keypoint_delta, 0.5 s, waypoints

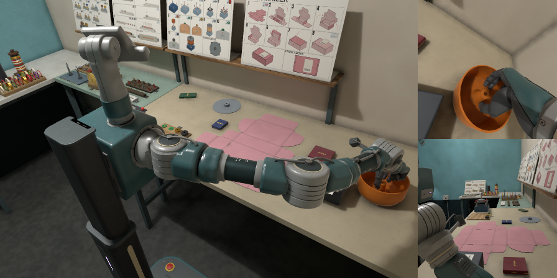R 524 779 727, 0 100 1, 81 0 59, 40, tips 15 19 124, 24 74 125, 7 74 125, -10 40 66, -22 39 59. Base. Camera 834, -6 60 80, 100 9 0

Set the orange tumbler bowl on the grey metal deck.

R500504501507500504495500495t500504500i500496500m500496500r500500500l500500500 B500500500
